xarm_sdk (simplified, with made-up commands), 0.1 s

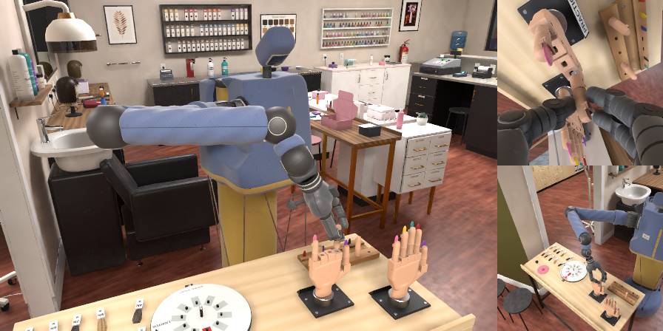R 724 -200 232, 9 50 -86, -77 58 25, 14, tips 0 -15 177, 15 16 178, -15 27 178. Base. Camera 1357 -831 767, -81 45 -36, 50 87 -2
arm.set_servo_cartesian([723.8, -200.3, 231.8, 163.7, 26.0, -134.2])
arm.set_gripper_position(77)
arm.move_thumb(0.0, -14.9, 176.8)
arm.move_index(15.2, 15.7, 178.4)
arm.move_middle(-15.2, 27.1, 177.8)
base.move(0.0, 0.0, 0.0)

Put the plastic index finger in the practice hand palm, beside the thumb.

arm.set_servo_cartesian([723.5, -200.4, 224.5, 163.6, 26.0, -132.2])
arm.set_gripper_position(70)
arm.move_thumb(0.0, -17.9, 175.8)
arm.move_index(15.2, 7.7, 177.4)
